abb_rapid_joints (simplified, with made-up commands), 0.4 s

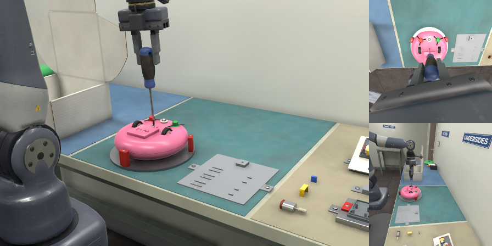R joints 0 9 83 -2 86 -16, 428 -5 247, 3 -3 -100, 28 -96 4, 33. Torso joints 398. Base. Camera -317 -677 464, 74 57 -36, 59 -80 -5
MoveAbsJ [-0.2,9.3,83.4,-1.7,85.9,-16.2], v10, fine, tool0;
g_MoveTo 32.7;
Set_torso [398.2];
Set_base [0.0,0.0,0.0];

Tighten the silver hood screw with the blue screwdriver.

MoveAbsJ [-0.2,10.7,83.3,-2.6,86.8,36.5], v20, fine, tool0;
g_MoveTo 23.7;
Set_base [0.0,-0.1,0.0];
